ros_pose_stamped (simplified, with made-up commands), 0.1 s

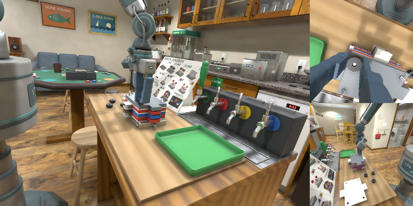R 509 -308 119, 1 0 -100, -2 100 0, 28. Camera 228 -828 295, 53 79 -30, 84 -53 10
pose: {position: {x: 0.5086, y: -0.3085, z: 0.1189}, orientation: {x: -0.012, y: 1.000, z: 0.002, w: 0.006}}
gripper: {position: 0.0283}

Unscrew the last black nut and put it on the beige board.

pose: {position: {x: 0.5015, y: -0.3107, z: 0.1194}, orientation: {x: -0.274, y: 0.962, z: -0.004, w: 0.002}}
gripper: {position: 0.0015}
